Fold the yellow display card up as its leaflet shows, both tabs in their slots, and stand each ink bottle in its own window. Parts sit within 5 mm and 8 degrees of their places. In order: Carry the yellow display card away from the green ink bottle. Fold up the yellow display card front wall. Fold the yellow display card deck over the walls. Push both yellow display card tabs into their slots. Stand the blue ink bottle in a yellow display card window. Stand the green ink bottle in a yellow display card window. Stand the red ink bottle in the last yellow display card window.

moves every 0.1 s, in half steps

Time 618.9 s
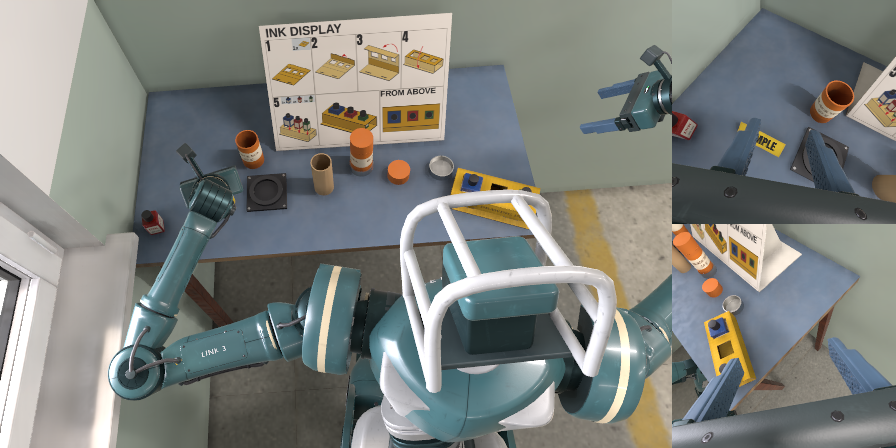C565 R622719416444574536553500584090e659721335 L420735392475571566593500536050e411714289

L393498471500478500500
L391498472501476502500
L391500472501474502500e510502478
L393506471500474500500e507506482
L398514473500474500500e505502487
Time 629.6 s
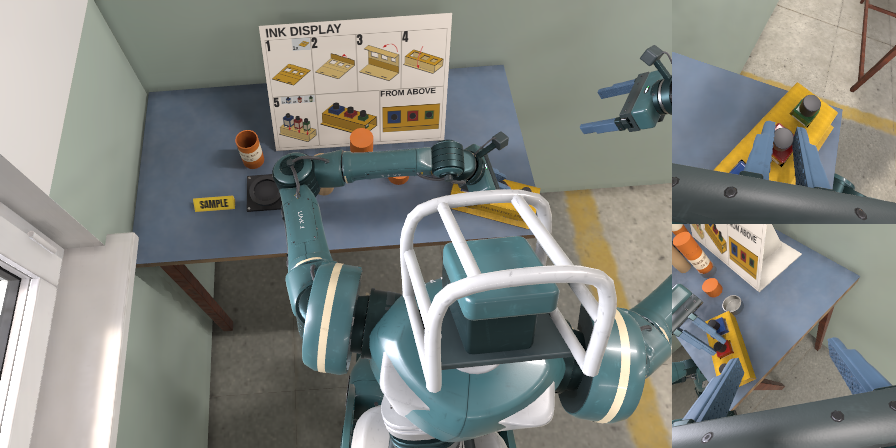C565 R622719416444574536554500584090e660721335 L582755396569571514519500402021e470726385

hold
hold
hold
L498498501500500500507
L497482499
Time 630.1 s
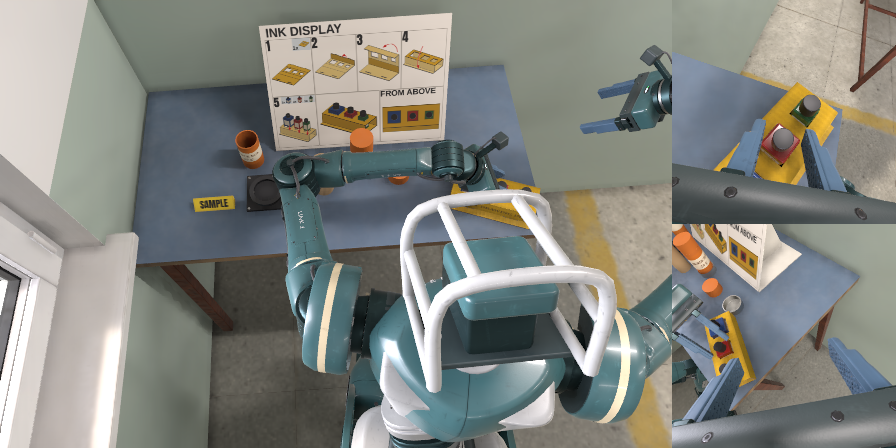C565 R622719416444574536554500584090e660721335 L582755396569571514519500402040e470726385

L497462497500502500508
L492440492
L486426488500502500506
L483424485
L483432485500500500503
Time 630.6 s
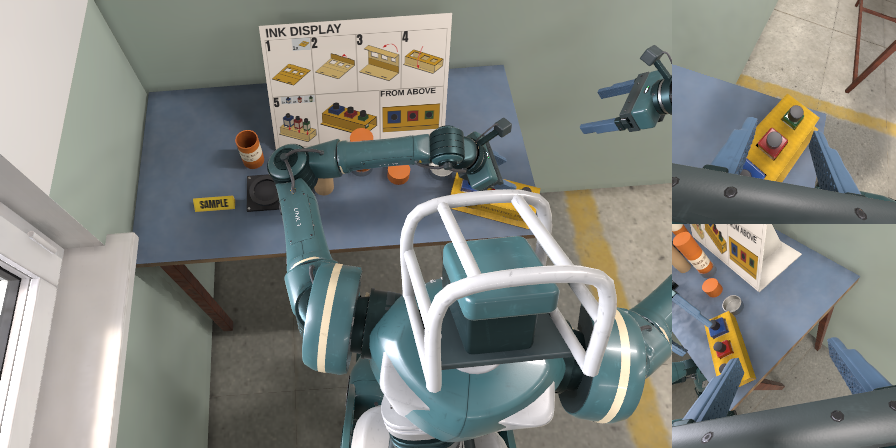C565 R622719416444574536553500584090e660721335 L579739393570571513518500402057e469719386

L486450488
L490464491
L496482495
hold
hold
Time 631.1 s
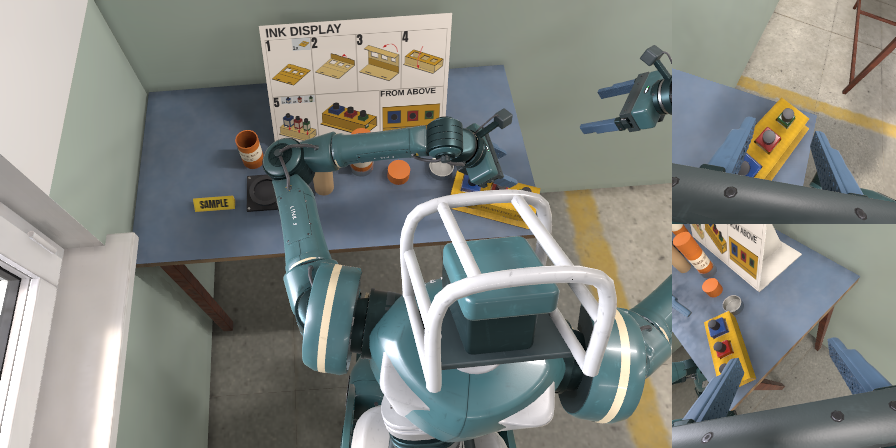C565 R622719416444574536553500584090e660721335 L577731391570571513519500402060e468714386

L500500500
hold
hold
hold
hold
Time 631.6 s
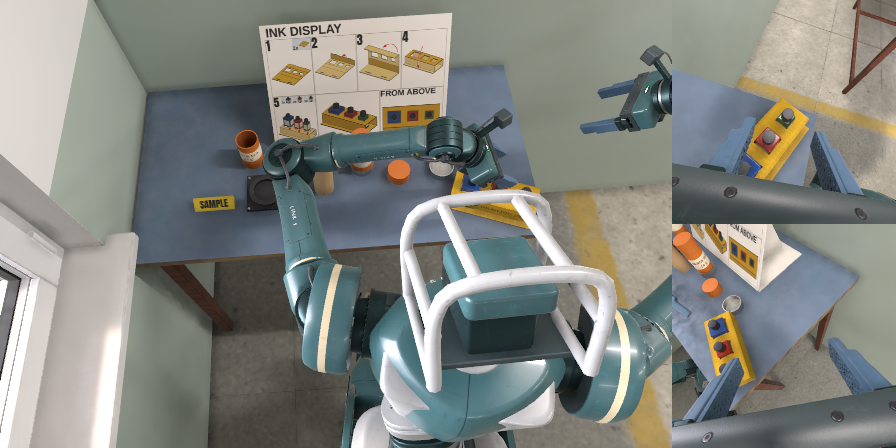C565 R622719416444574536553500584090e660721335 L577731391570571513518500402060e468714386

hold
hold
hold
hold
hold
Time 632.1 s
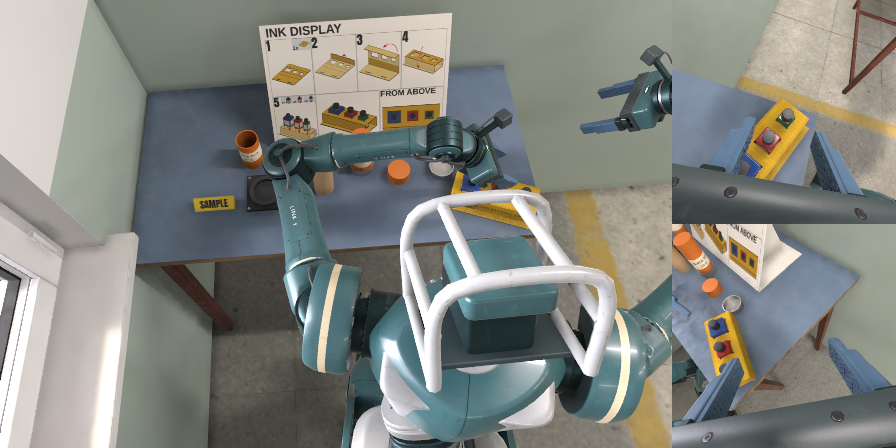C565 R622719416444574536553500584090e660721335 L577731391570571513518500402060e468714386

done
